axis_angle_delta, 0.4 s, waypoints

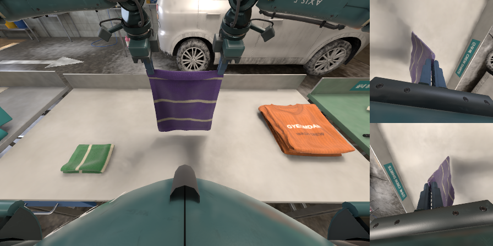R 545 -126 1184, 30 0 -95, -95 -1 -30, 4. L 546 119 1184, 30 0 -95, 95 1 30, 4. Base. Head 0 48. Camera 108 0 1392, 67 0 -74, 0 -100 0

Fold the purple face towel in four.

right position: 1.8 0.0 -3.2; rotation: 0.34 -0.90 -0.28 0.7; gripper: 0.0
left position: 1.7 0.1 -3.2; rotation: 0.07 -0.94 -0.33 0.8; gripper: 0.0
base: 0.0 0.0 0.0
head: -0.1 0.0
